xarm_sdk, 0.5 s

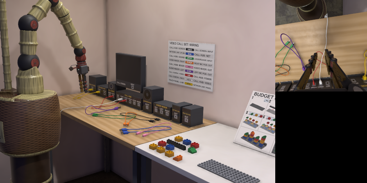R 472 71 944, 9 -2 -100, 18 98 0, 29. Base. Camera -859 -1937 1451, 66 72 -21, 74 -68 0
arm.set_servo_cartesian([471.7, 71.4, 943.5, -179.9, 5.5, 169.9])
arm.set_gripper_position(185)
base.move(0.0, 0.0, 0.0)

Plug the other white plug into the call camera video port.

arm.set_servo_cartesian([380.5, 95.0, 881.9, -180.2, 1.7, 167.4])
arm.set_gripper_position(165)
